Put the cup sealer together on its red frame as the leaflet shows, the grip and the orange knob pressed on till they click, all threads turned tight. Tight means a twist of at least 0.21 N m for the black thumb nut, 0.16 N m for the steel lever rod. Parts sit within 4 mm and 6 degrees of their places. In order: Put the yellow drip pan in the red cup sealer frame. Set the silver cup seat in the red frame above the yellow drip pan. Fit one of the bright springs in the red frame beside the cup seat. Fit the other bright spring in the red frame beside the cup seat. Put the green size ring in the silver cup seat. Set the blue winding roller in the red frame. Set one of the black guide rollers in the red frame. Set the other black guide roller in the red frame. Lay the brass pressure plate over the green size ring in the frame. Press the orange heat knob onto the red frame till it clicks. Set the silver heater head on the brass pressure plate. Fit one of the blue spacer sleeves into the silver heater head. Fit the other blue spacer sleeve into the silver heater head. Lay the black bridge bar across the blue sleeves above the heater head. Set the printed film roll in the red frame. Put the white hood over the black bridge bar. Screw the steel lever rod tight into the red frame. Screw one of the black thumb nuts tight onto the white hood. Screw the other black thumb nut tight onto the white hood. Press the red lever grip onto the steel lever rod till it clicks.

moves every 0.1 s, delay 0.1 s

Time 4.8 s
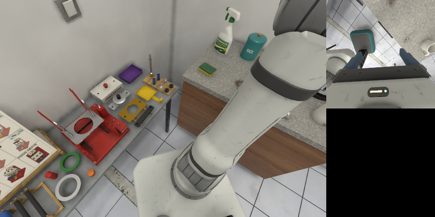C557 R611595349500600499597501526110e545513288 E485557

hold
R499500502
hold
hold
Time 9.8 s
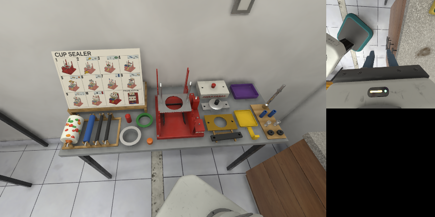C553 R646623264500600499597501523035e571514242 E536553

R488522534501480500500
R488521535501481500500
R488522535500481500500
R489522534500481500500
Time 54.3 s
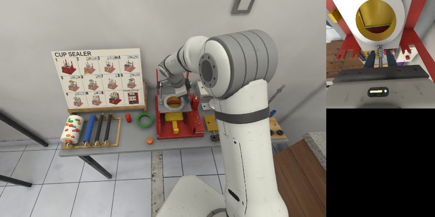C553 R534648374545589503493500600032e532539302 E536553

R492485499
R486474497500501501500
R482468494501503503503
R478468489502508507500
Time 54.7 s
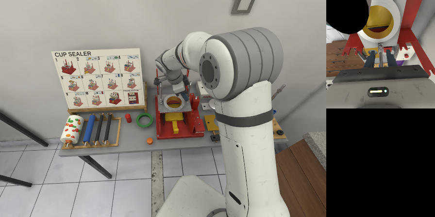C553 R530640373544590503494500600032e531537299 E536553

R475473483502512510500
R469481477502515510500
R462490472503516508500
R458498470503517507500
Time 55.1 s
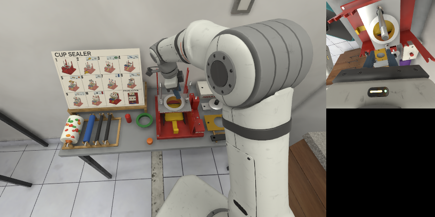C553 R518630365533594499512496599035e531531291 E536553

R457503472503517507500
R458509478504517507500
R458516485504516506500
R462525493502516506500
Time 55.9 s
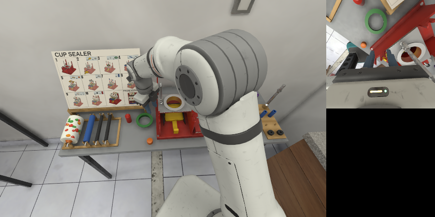C553 R488646355514599496558495581035e521534291 E536553

R479542511503517507500
R480542512504517506500
R482540511504516506500
R487531509503512505500
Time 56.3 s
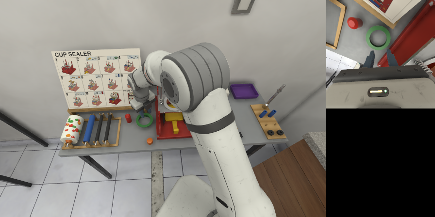C553 R479664360504600498577498564035e515544299 E536553

R492520507502508503500
R496509503501504502500
hold
hold
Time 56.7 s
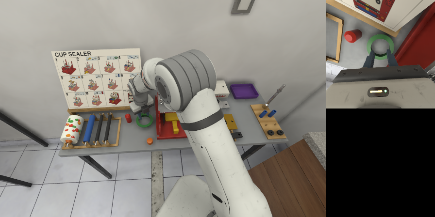C553 R476671362500600500583500556035e512549304 E536553

hold
R500506500
R500514500
R500522500
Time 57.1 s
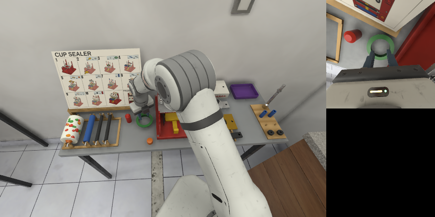C553 R476673362500600500583500556035e512550304 E536553

R500524500
R500520500
R500512500500500500518
R500506500
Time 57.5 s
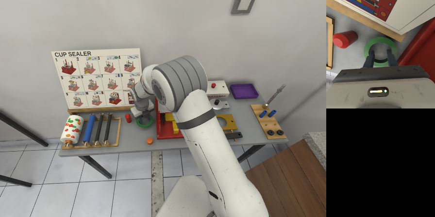C553 R476681362500600500583500556035e510555307 E536553

hold
R500501500
hold
hold
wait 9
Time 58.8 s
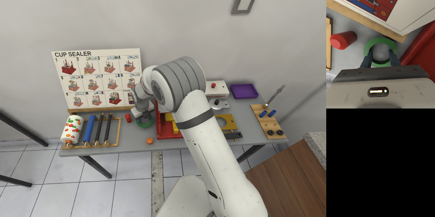C553 R476683362500600500583500556046e510556308 E536553

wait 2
R500492500
R500482499
R501466497501498500500
R503455494500496499500
R506446493500494499500
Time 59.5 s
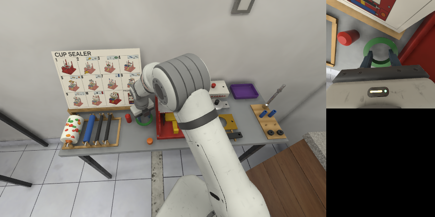C553 R476676361500600500582500557046e511551305 E536553

R509445493500492499500
R513446494501491499500
R516449494501491499500
R521458490502492499500
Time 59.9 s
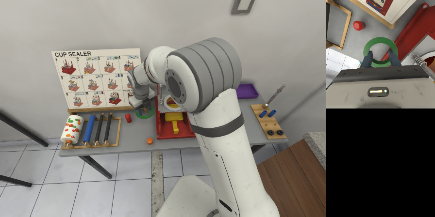C553 R479656359501600501577499564046e518538295 E536553

R526469486502492499500
R532482484502492499500
R538491486501492500500
R545497496499490499500
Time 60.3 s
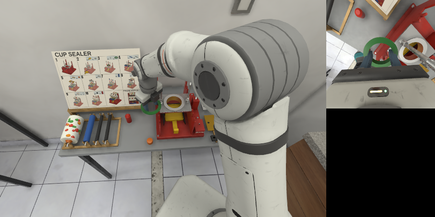C553 R490639354502600504567496574046e527528284 E536553

R548499507498489498500
R545502520498488498500
R539504528498489499500
R527509536498493500500
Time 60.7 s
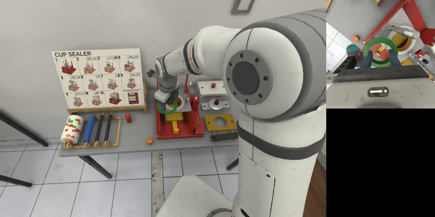C553 R509639356502600503555497583046e535525284 E536553

R516514538498497501500
R506515531499500501500
R500511521500502501500
R498505510
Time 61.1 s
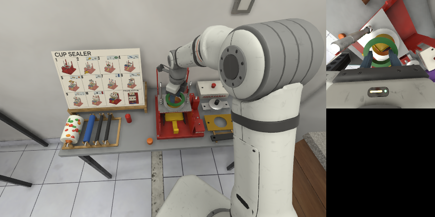C553 R517644370501600500550500587046e537533295 E536553

hold
R500500500
hold
hold
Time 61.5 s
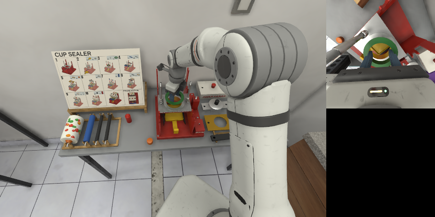C553 R516645373500600500551500586046e537535298 E536553

R500501499
R500503498
R500506498
R500509499
R500512500
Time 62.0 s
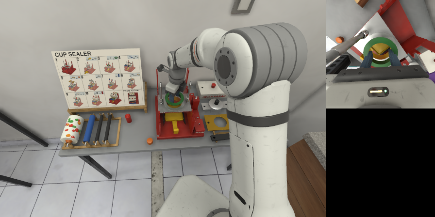C553 R516647372500600500551500586046e537535298 E536553

R500514500
R500514500
R500512500
R500508500
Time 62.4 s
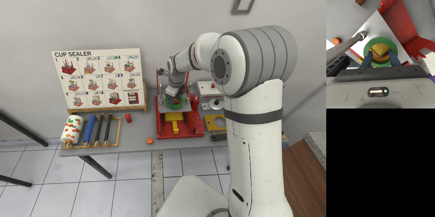C553 R516652372500600500551500586046e536537301 E536553

hold
hold
R500501500500500500490
R500501500500500500490
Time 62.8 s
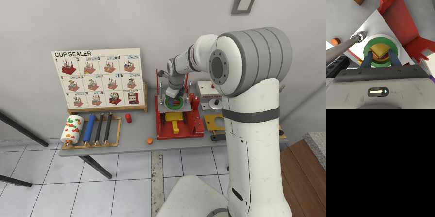C553 R516654372500600500551500586046e536538302 E536553

R500501500500500500490
hold
hold
hold
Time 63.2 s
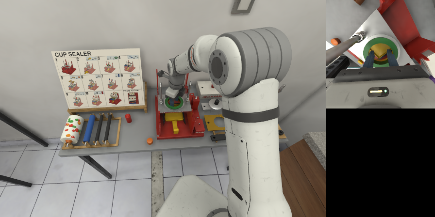C553 R516654372500600500551500586036e536538302 E536553

hold
hold
R500492500
R501483500
R502470500500502502500
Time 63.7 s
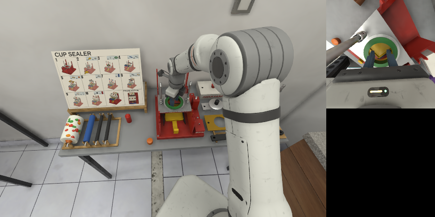C553 R516652372500600500551500586034e536537301 E536553

R501463499499503503510
R498467496499505503500
R491476490500507503500
R479482481501509501500
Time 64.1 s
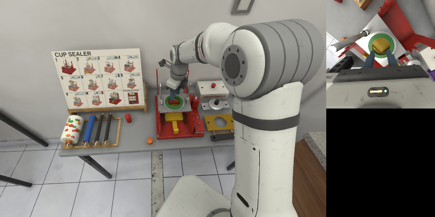C553 R516639371496600499556503583040e538532296 E536553

R468484473502511499500
R459489469503513498500
R455494471503513498500
R452500476502513499500
